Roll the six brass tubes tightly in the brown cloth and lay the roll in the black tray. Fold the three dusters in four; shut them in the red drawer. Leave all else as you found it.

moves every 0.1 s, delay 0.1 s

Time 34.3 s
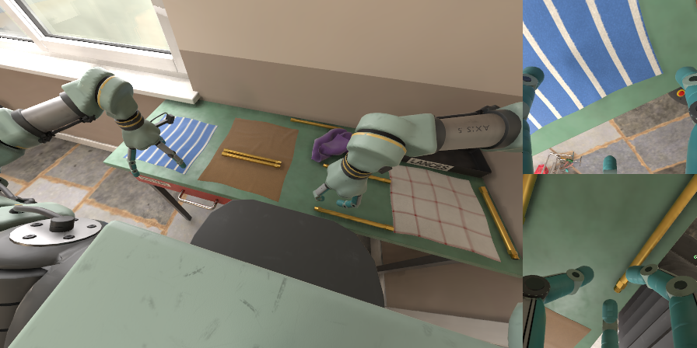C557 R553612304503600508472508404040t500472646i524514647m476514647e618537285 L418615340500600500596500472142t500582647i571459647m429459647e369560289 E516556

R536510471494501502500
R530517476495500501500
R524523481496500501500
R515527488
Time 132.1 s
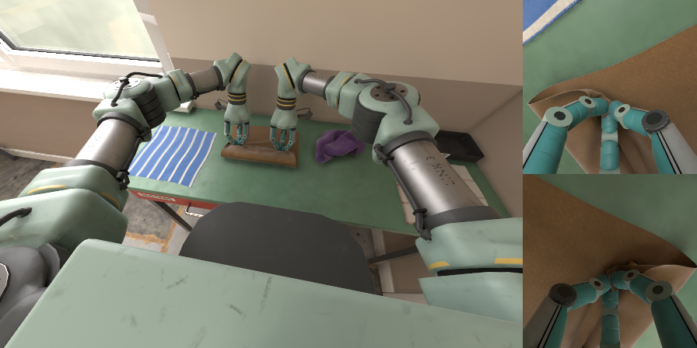C555 R521616363498597474478474406000t500494647i510503647m495503646e559546319 L480616370495597475504525597000t500506647i510496646m496497647e434553334 E510556

hold
hold
hold
hold
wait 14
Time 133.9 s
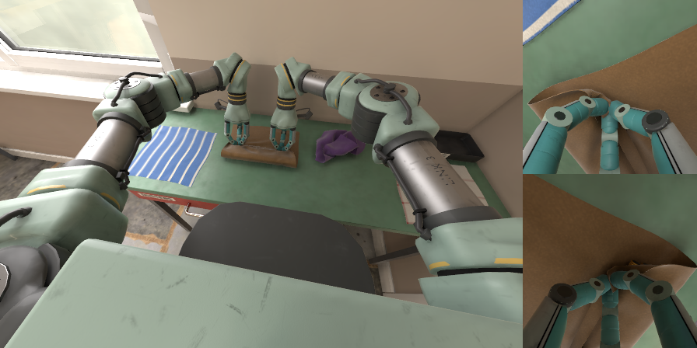C555 R521616363498597474478474406000t500494647i510503647m495503646e559546319 L480616370495597475504525597000t500506647i510496646m496497647e434553334 E510556

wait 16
R501499497 L501499497
R500499495 L500499496
R500499493 L500499494
R500499491 L499499492
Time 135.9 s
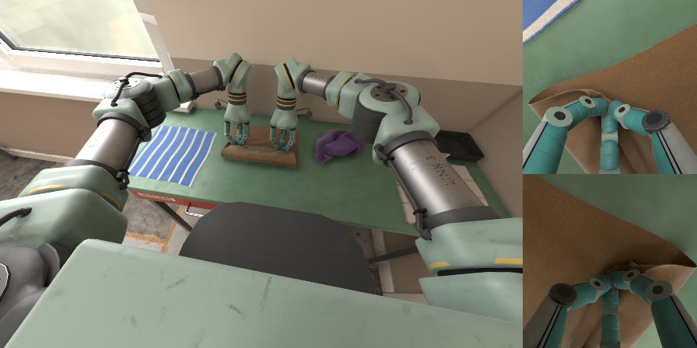C555 R521616363498597474478474406000t500494647i510503647m495503646e559546319 L480616369495597475504525597000t500506647i510496646m496497647e434553334 E510556

R500499490 L499499491
R500499490 L499499490
R500499491 L499499491e499506500
R500499492 L500499493
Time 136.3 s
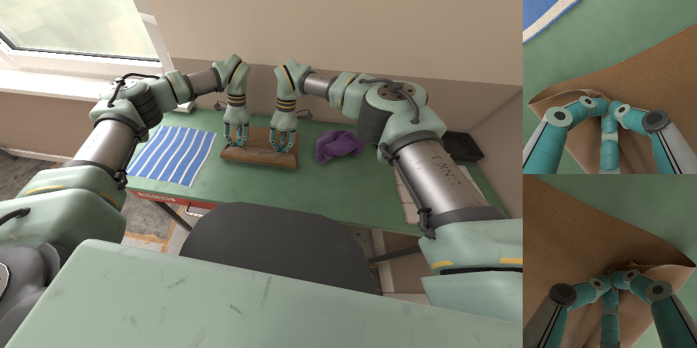C555 R520616361498597474478475406000t500494647i510503647m495503646e562546319 L480616367495597475504525597000t500506647i510496646m495497647e432553333 E510556

L500499495
R500499496
hold
hold
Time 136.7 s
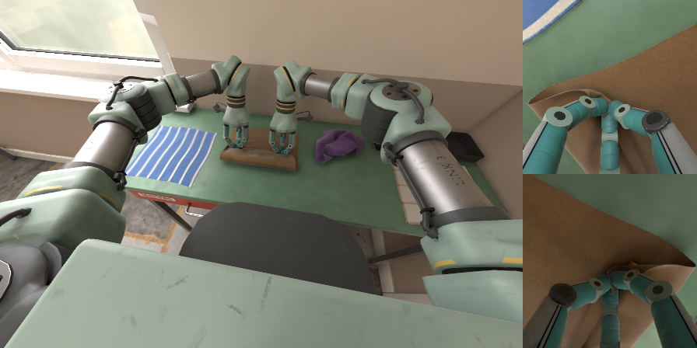C555 R520617359498597474478475406000t500494647i510503647m495503646e564546319 L480616366495597475504525597000t500506647i510496646m496497647e430555333 E510556

hold
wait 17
Rt500527479i465482469m532481469
Rt500514489i478490484m518489484
Rt500496498i497501497m498501497
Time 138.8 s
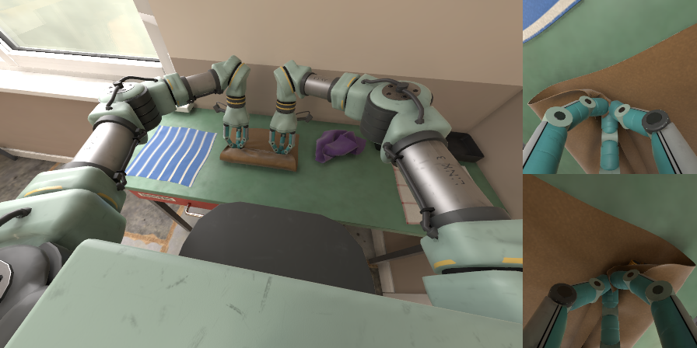C555 R520617359498597474478474406000t500494647i510503647m495503646e564546319 L480616366495597475504525597000t500506647i510496646m496497647e430555333 E510556

Rt500489500i505506500m489506501
Rt500487501i506508501m487508502
Rt500489501i507508501m488507502
Rt500496500i506506501m495503501
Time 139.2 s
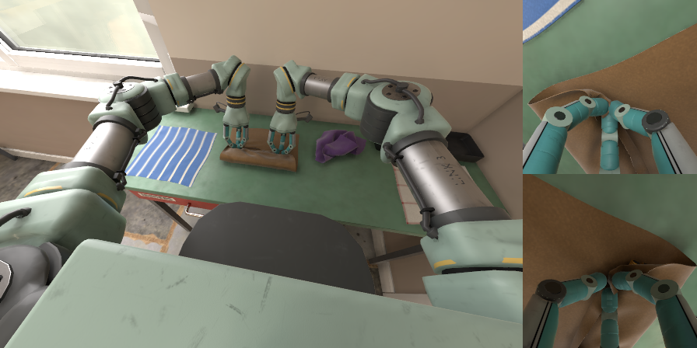C555 R520617359498597474478474406012t500485646i513506646m488506646e564546319 L480616366495597475504525597000t500506647i510496646m495497647e430555333 E510556

Rm499501500
Ri502501500m501499499
Rt500508497i490493496m511494495
Rt500516492i480487488m520489488
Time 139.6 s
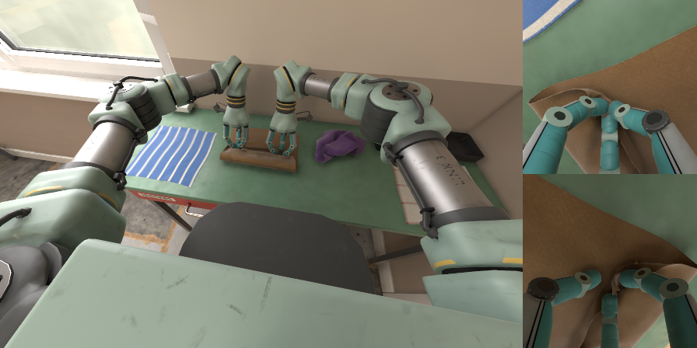C555 R520617359498597474478474406022t500481646i517510646m484509646e564546319 L480616366495597475504525597000t500506647i510496646m495497647e430555333 E510556

Rt500521488i473484482m526486482
Rt500513493i483490489m516491489
Rt500506498i490495495m509496495
Rt500501501i494498498m505500499
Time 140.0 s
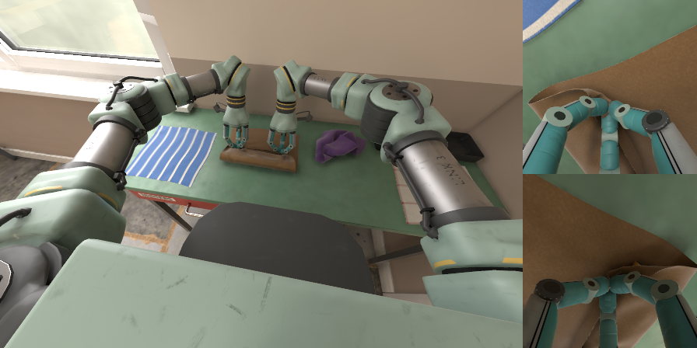C555 R520617359498597474478474406000t500491641i508503641m494501641e564546319 L480616366495597475504525597000t500506647i510496646m495497647e430555333 E510556

Rt500499502i497499500m502502501
Rt500498502i499500501m500502502
Rt500498502i500501502m499503502
Rt500498501m498502501
Rt500498501i501501501m498502501
Ri501501501m498502501
R501498499t500497501i503502501m497502502
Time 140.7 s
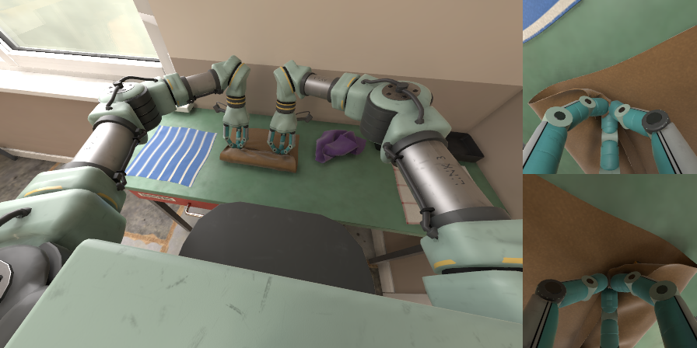C555 R520617359498597474478474406005t500488645i509505644m491505644e564546319 L480616366495597475504525597000t500506647i510496646m495497647e430555333 E510556

R501496500t500484504i515509504m485509505
R501494501t500466504i533519504m467519504
R501491502t500462502i540523501m460523501
R501489503501499501500t500460498i534520498m468518498
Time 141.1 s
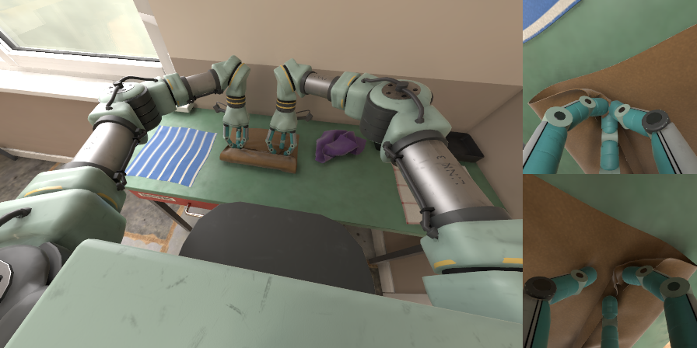C555 R520615360498597474478475406046t500469648i527515649m472516649e563546319 L480616366495597475504525597000t500506647i510496646m495497647e430555333 E510556

R500489503t500465495i527516495m476514496
R499489502502498501500t500474495i511506498m487508497
R498487500503498501500t500492498i502501500m496503499
R497487499504497500500t500505501i497498501m501500500
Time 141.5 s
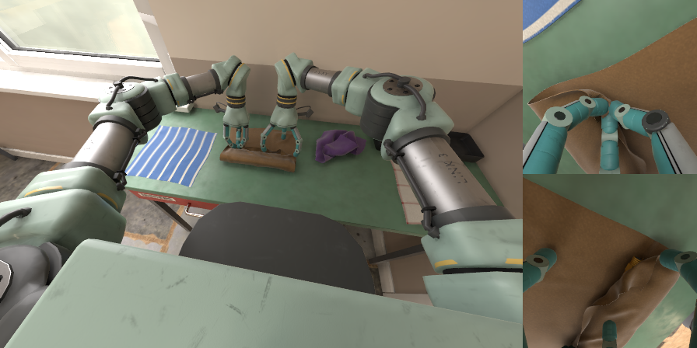C555 R520612361498597475479475405117t500429644i557533646m444532646e563544319 L480616366495597475504526597000t500506647i510496646m496497647e430555333 E510556

R497487498504497500500t500510503m503499501
R496489496504497501500
R496490495504497501500
R495491494504497501500
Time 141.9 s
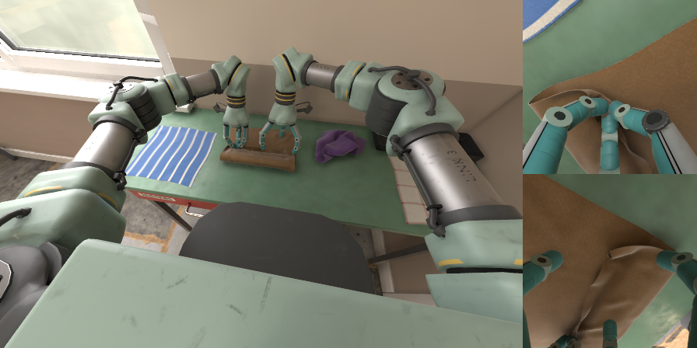C555 R519609361498598479482479404108t500438647i554531647m446531646e564541319 L480616366495597475504525597000t500506647i510496646m495497647e430555333 E510556

R494492492504497500500
R493493491504498500500
R492495490504499500500
R492496489504499500500
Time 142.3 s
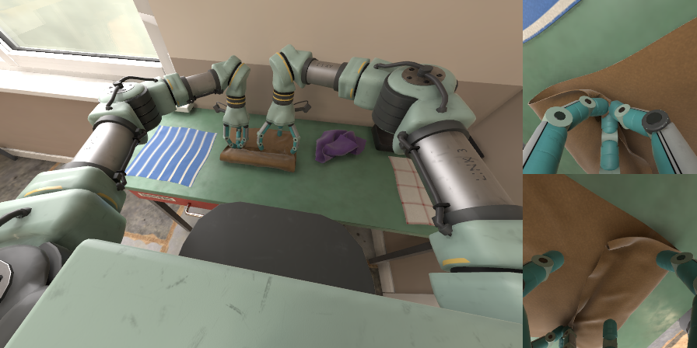C555 R516607359498599484485484402107t500438647i554531647m447531647e567539319 L480616366495597475504525597000t500506647i510496646m495497647e430555333 E510556

R491497488504500500500
R491498487504500500500
R490498487504500500500
R490499487504500499500
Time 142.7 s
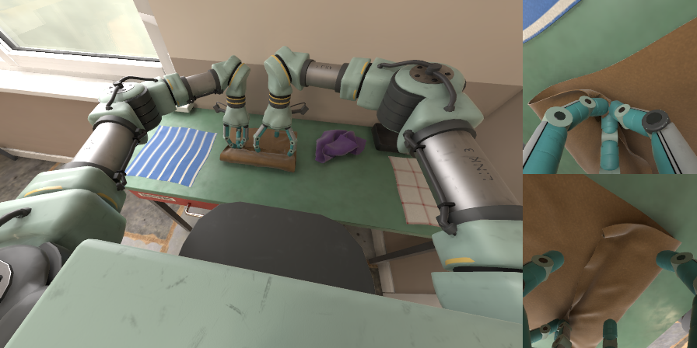C555 R514606356498599488486488402107t500438647i554531647m447531647e569538319 L480616366495597475504525597000t500506647i510496646m495497647e430555333 E510556

R490499487504500499500
R490499487504500499500
R490498487504500500500
R490498487503500500500
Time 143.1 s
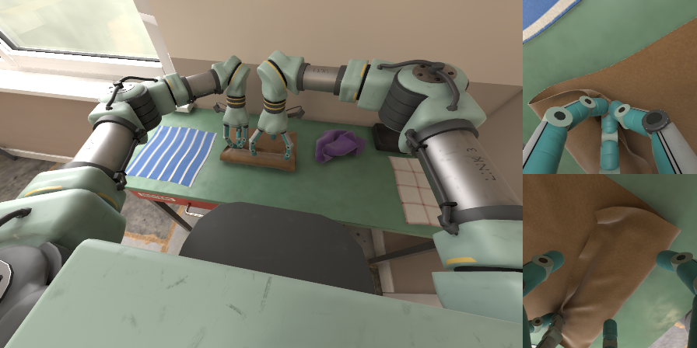C555 R510607352499600492485492401107t500438647i554531647m447531647e569538319 L480616366495597475504525597000t500506647i510496646m495497647e430555333 E510556

R490498487503500500500
R490499487504500500500
R490499487504500499500
R491499487504500499500
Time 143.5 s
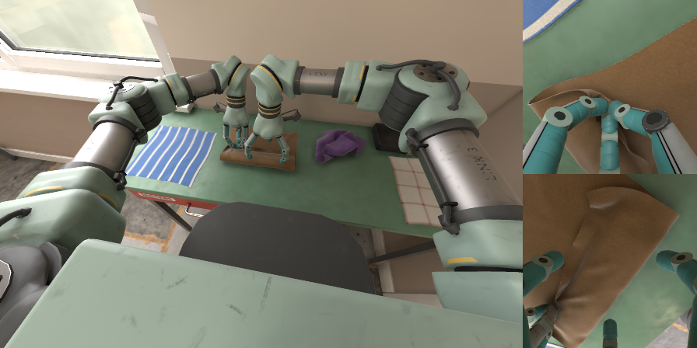C555 R507606349499600496485496401107t500438647i554531647m447531647e569538319 L480616366495597475504525597000t500506647i510496646m495497647e430555333 E510556

R492499489
R494499491502500500500
Re498507501
hold
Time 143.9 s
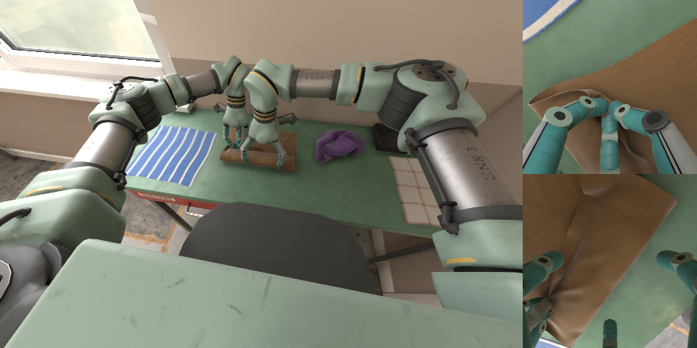C555 R505607346500600499485499401107t500438647i554531647m447531647e568537319 L480616366495597475504525597000t500506647i510496646m495497647e431555333 E510556

hold
hold
hold
hold
hold
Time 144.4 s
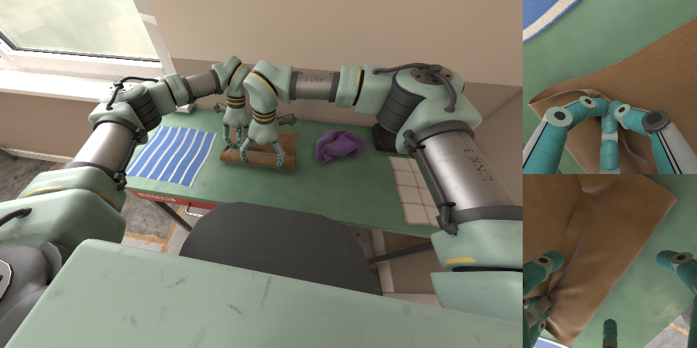C555 R504607346500600500485500401107t500438647i554531647m447531647e569539319 L480617366495597475504525597000t500506647i510496646m495497647e431555333 E510556

hold
R500499500
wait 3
R501502498501500500500
R501506498502500500500
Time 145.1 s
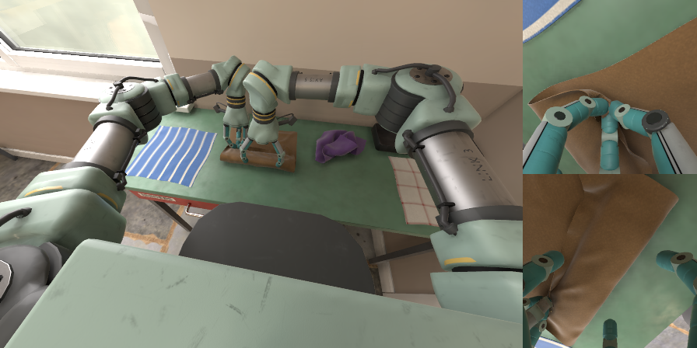C555 R504607346500600500485500401107t500438647i554531647m447531647e568539319 L480617366495597475504525597000t500506647i510496646m495497647e431555333 E510556

R501512497503500500500
R501516497503500499500
R500519497503500499500
R500520497
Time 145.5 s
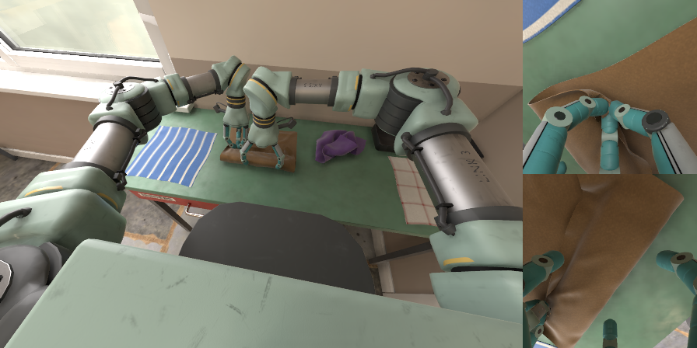C555 R504610346500600502485502401107t500438647i554531647m447531647e569541319 L480617366495597475504525597000t500506647i510496646m495497647e431555333 E510556

R500518497
R501514498501500500500
hold
R501503499
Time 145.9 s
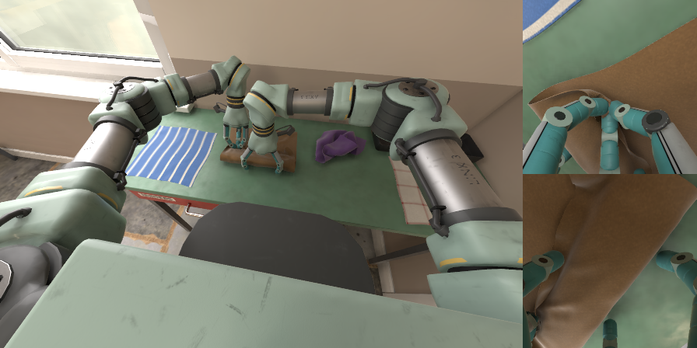C555 R504616345501600504485504401107t500438647i554531647m447531647e568545319 L480617366495597475504525597000t500506647i510496646m495497647e431555333 E510556

hold
hold
hold
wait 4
R501499500i496498500m503498500
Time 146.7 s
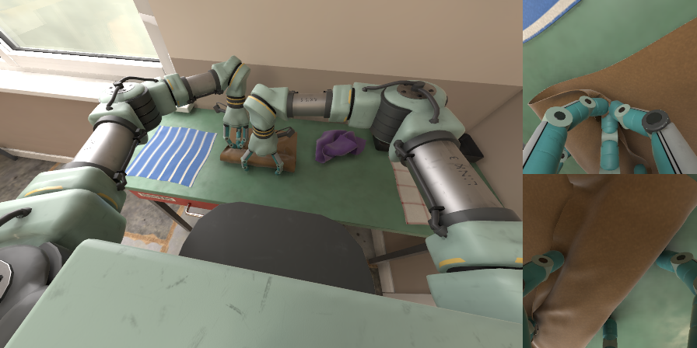C555 R504617345501600504485504401107t500438647i554531647m447531647e569545319 L480617366495597475504525597000t500506647i510496646m495497647e431555333 E510556

R501499502t500507500i489494500m510494500
R501499503t500508500m510494500
R501498503t500509500i490494500m510494500
R501498503t500507500i496497500m504497500
R501498503t500506500i496498500m504497500
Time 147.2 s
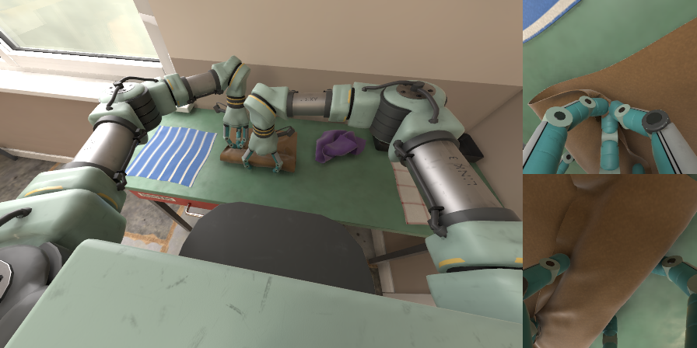C555 R504617346501600504485504401087t500446647i543525647m456525647e568545319 L480617366495597475504525597000t500506647i510496646m495497647e431555333 E510556

R501498504t500506500
R502498504t500502499i492495499m508495499
R502498504t500511498i480488496m520488496
R502499504t500521496i471482491m530481491
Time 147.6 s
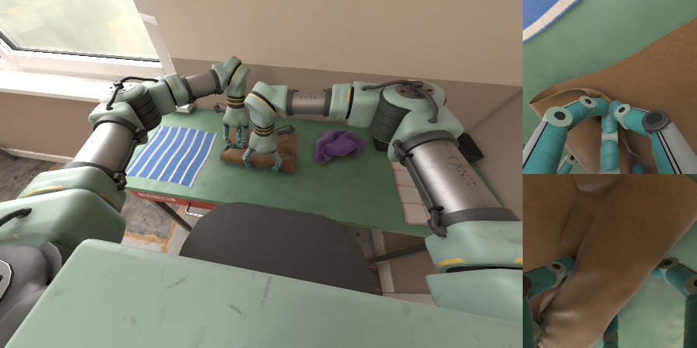C555 R504617348501600504486504401080t500450647i540524647m459525647e568545319 L480617366495597475504525597000t500506647i510496646m495497647e431555333 E510556

Rt500524495i473483490m528481489
Rt500519497i486489495m516486494
Rt500514499i497494500m504491499
Rt500506501i506500505m496496503
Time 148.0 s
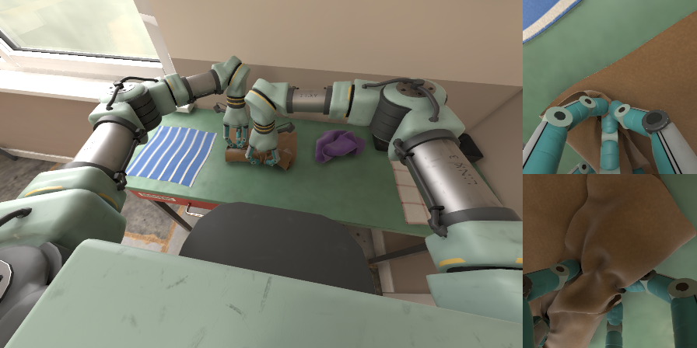C555 R504616350501600506486506401040t500458645i515512640m483516641e568544319 L480616366495597475504525597000t500506647i510496646m495497647e431555334 E510556

Rt500503501i505501504m496498503
Rm497497502
Rt500503500i502501501m497496501
Rt500502500i502501501m497497501
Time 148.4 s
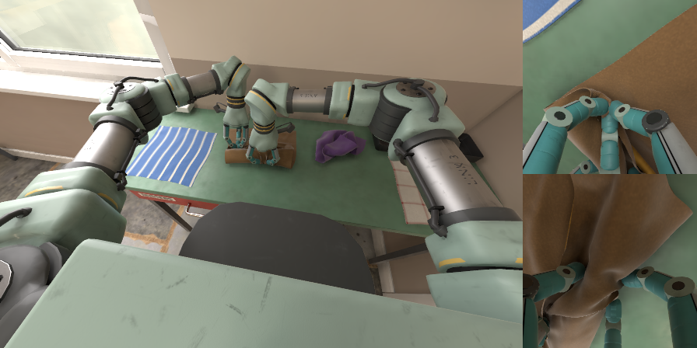C555 R505616349501600505486505401040t500463646i519512644m482516644e568545319 L480617366495597475504525597000t500506647i510496646m495497647e431555333 E510556

Ri503501502m496497502
Rt500501501m496498502
Ri503501501m496497502
hold
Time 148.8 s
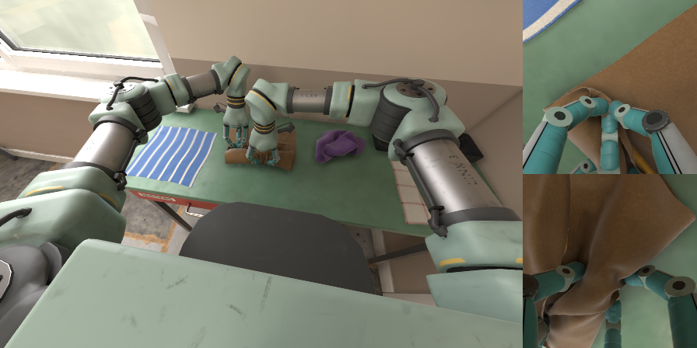C555 R505616349501600505486505401044t500462646i522513646m480517645e568545319 L480617366495597475504525597000t500506647i510496646m495497647e431555333 E510556

hold
hold
hold
Rm498497500
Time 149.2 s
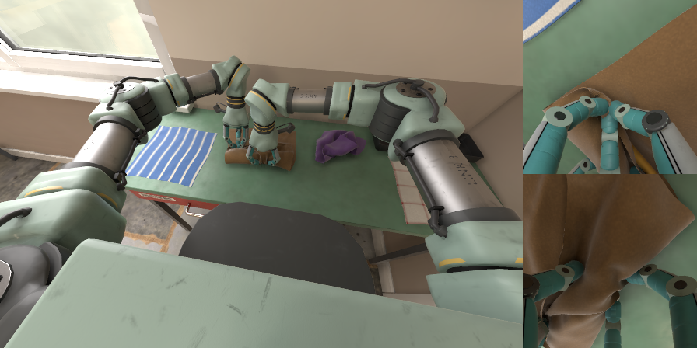C555 R505616349501600505486505401047t500460647i524513646m478517646e568545319 L480617366495597475504525597000t500506647i510496646m495497647e431555333 E510556

hold
hold
Rm498496500
hold
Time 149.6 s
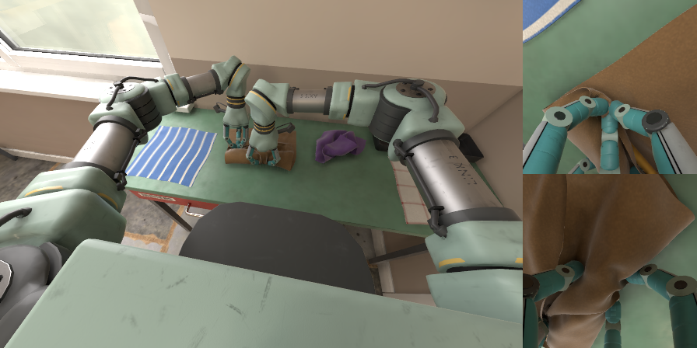C555 R505616349501600505486505401048t500460647i524513646m478518646e568545319 L480617366495597475504525597000t500506647i510496646m495497647e431555333 E510556

hold
hold
hold
hold
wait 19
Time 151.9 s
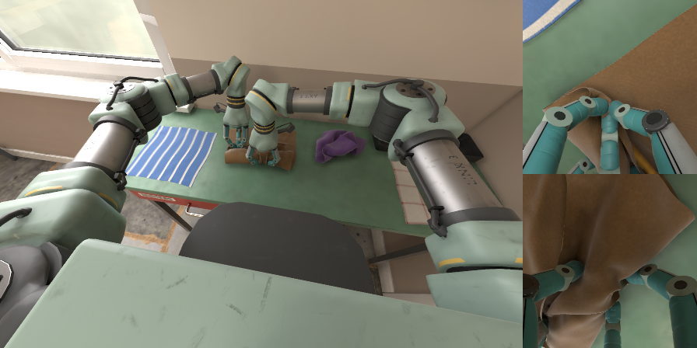C555 R505616349501600505486505401048t500460647i524513646m477518646e568545319 L480617366495597475504525597000t500506647i510496646m495497647e431555333 E510556

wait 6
R501501497t500502500i501501500m498497500
R501501496t500496500i508505501m491501501
R501501495t500487500i520512501m479507501
R500501495t500481500i526515500m473511500
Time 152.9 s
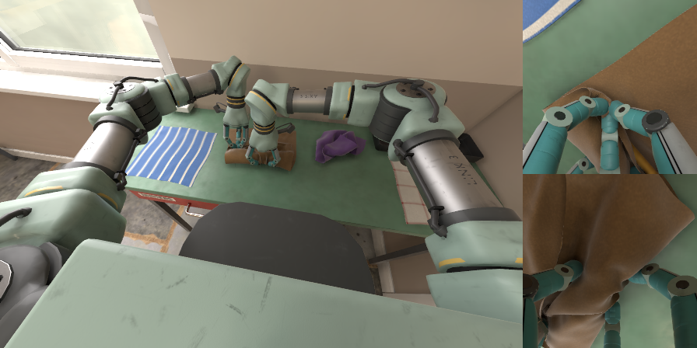C555 R505617349501600505486505401054t500458647i527516647m473518647e568545319 L480617366495597475504525597000t500506647i510496646m495497647e431555333 E510556

R500500495t500483500m477511499
R500498495t500487499
R500498495t500492499m495503499
R500498496t500498500i502501500
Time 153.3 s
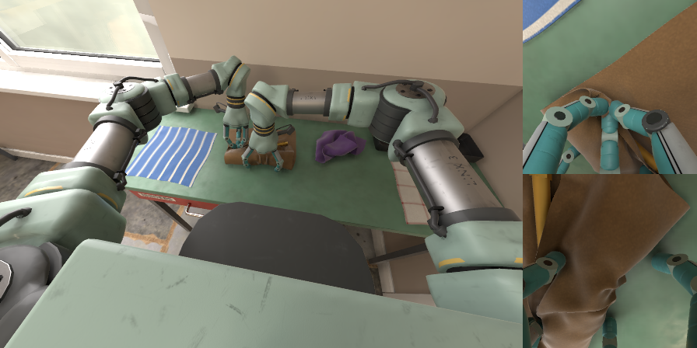C555 R504617347501600504486504401103t500439647i550529647m449530647e568545319 L480617366495597475504525597000t500506647i510496646m495497647e431555333 E510556

R500498496t500502500
R500498496
R500498495
Rt500501500
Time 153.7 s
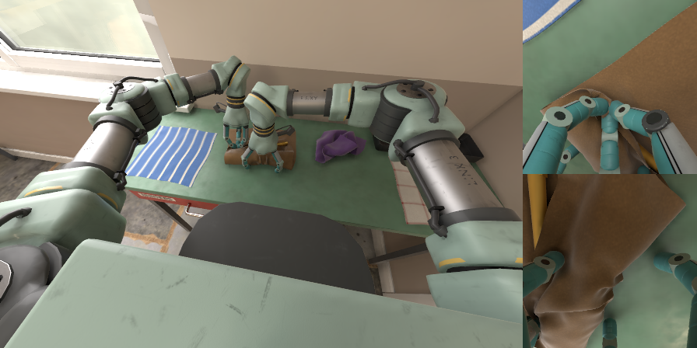C555 R504617347501600504485504401104t500439646i551530647m448530646e568545319 L480617366495597475504525597000t500506647i510496646m495497647e431555333 E510556

R500499495
R500499496
R500499496
R500498496
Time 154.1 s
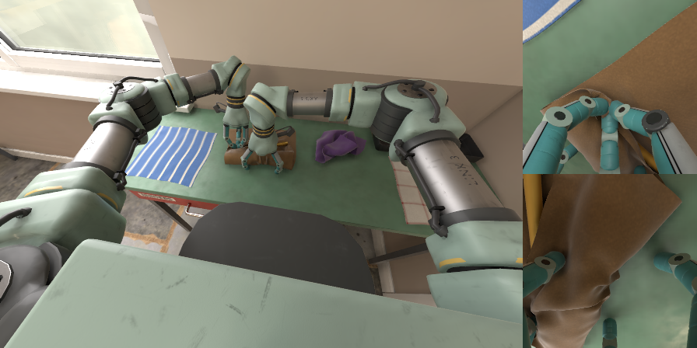C555 R504617345501600504486504401103t500440646i551530647m448530646e568545319 L480617366495597475504525597000t500506647i510496646m495497647e431555333 E510556

R501498496
R500498495
hold
R500498495
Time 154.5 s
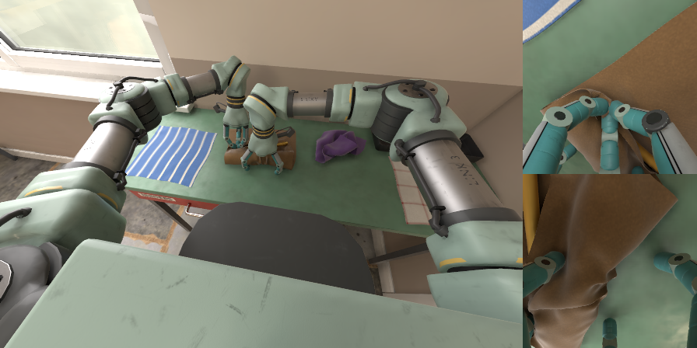C555 R504617345501600504485504401103t500440646i551530647m448530646e569545319 L480617366495597475504525597000t500506647i510496646m495497647e431555333 E510556

hold
R500498495
R501495497t500501500
R501492498
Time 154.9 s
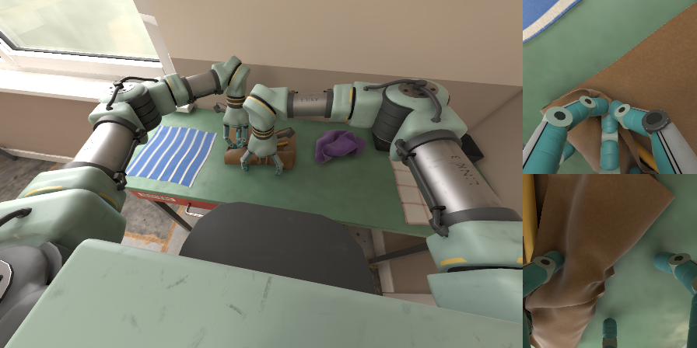C555 R504616344501600504486504401104t500439646i551530647m448530646e569545319 L480617366495597475504525597000t500506647i510496646m495497647e431555333 E510556

R501486500t500502500
R501482501t500501500
R501480504
R502480506
